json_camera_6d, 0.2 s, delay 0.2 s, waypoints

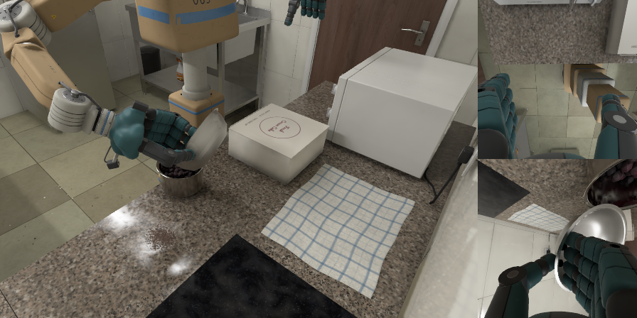R -132 -20 765, 86 31 41, -17 -58 80, 8, tips 0 -12 178, 43 22 183, 14 22 183, -14 22 183, -43 22 183. L 253 -578 1239, -3 79 61, -64 45 -62, 156, tips 0 97 180, 43 -93 183, 14 -93 183, -14 -93 183, -43 -93 183. Camera 671, 3 -79 -61
{"right": {"position": [-0.132, -0.020, 0.765], "rotation": [-0.487, 0.752, 0.443, -0.169, -0.579, 0.797], "gripper": 0.008, "thumb": [0.000, -0.012, 0.178], "index": [0.043, 0.022, 0.183], "middle": [0.014, 0.022, 0.183], "ring": [-0.014, 0.022, 0.183], "little": [-0.043, 0.022, 0.183]}, "left": {"position": [0.253, -0.578, 1.239], "rotation": [0.767, 0.412, -0.492, -0.641, 0.451, -0.621], "gripper": 0.156, "thumb": [0.000, 0.097, 0.180], "index": [0.043, -0.093, 0.183], "middle": [0.014, -0.093, 0.183], "ring": [-0.014, -0.093, 0.183], "little": [-0.043, -0.093, 0.183]}}

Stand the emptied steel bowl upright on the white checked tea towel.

{"right": {"position": [-0.106, 0.006, 0.770], "rotation": [-0.638, 0.536, 0.553, -0.053, -0.747, 0.663], "gripper": 0.000, "thumb": [0.000, 0.010, 0.167], "index": [0.043, 0.012, 0.180], "middle": [0.014, 0.012, 0.180], "ring": [-0.014, 0.012, 0.180], "little": [-0.043, 0.012, 0.180]}, "left": {"position": [0.252, -0.578, 1.239], "rotation": [0.767, 0.412, -0.493, -0.641, 0.450, -0.622], "gripper": 0.156, "thumb": [0.000, 0.097, 0.180], "index": [0.043, -0.093, 0.183], "middle": [0.014, -0.093, 0.183], "ring": [-0.014, -0.093, 0.183], "little": [-0.043, -0.093, 0.183]}}
